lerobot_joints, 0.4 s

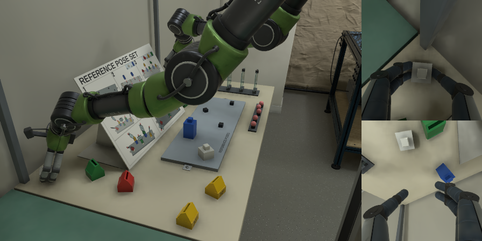R joints 9 24 72 -39 -84 -71, 671 -383 128, 39 -5 -92, 33 94 9, 54, tips 0 -36 145, 12 35 147, -12 35 147. L joints 6 29 44 30 -34 102, 726 296 22, 28 30 -91, 73 -68 0, 34, tips 0 26 146, 12 -26 147, -12 -26 147. Torso joints 769. Base. Camera 81 751 550, 39 -79 -47, -90 -44 0
{"right_j1.pos": 9.1, "right_j2.pos": 23.9, "right_j3.pos": 72.1, "right_j4.pos": -38.6, "right_j5.pos": -83.8, "right_j6.pos": -70.6, "right_grip.pos": 43, "right_thumb_x.pos": 0.0, "right_thumb_y.pos": -36.1, "right_thumb_z.pos": 145.3, "right_index_x.pos": 11.5, "right_index_y.pos": 34.6, "right_index_z.pos": 146.6, "right_middle_x.pos": -11.5, "right_middle_y.pos": 34.6, "right_middle_z.pos": 146.6, "left_j1.pos": 6.1, "left_j2.pos": 29.0, "left_j3.pos": 44.3, "left_j4.pos": 30.4, "left_j5.pos": -33.6, "left_j6.pos": 102.3, "left_grip.pos": 27, "left_thumb_x.pos": 0.0, "left_thumb_y.pos": 25.8, "left_thumb_z.pos": 145.7, "left_index_x.pos": 11.5, "left_index_y.pos": -25.5, "left_index_z.pos": 146.7, "left_middle_x.pos": -11.5, "left_middle_y.pos": -25.8, "left_middle_z.pos": 146.6, "t1.pos": 769.2, "forward.pos": 0.0, "left.pos": 0.0, "turn_left.pos": 0.0}

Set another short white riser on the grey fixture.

{"right_j1.pos": 9.1, "right_j2.pos": 23.9, "right_j3.pos": 72.1, "right_j4.pos": -38.6, "right_j5.pos": -83.8, "right_j6.pos": -70.6, "right_grip.pos": 43, "right_thumb_x.pos": 0.0, "right_thumb_y.pos": -36.4, "right_thumb_z.pos": 145.3, "right_index_x.pos": 11.5, "right_index_y.pos": 35.4, "right_index_z.pos": 146.8, "right_middle_x.pos": -11.5, "right_middle_y.pos": 35.4, "right_middle_z.pos": 146.8, "left_j1.pos": 6.1, "left_j2.pos": 29.0, "left_j3.pos": 44.3, "left_j4.pos": 30.5, "left_j5.pos": -33.6, "left_j6.pos": 102.3, "left_grip.pos": 13, "left_thumb_x.pos": 0.0, "left_thumb_y.pos": 10.0, "left_thumb_z.pos": 140.1, "left_index_x.pos": 11.5, "left_index_y.pos": -12.4, "left_index_z.pos": 142.7, "left_middle_x.pos": -11.5, "left_middle_y.pos": -12.7, "left_middle_z.pos": 143.0, "t1.pos": 769.1, "forward.pos": 0.0, "left.pos": 0.0, "turn_left.pos": 0.0}
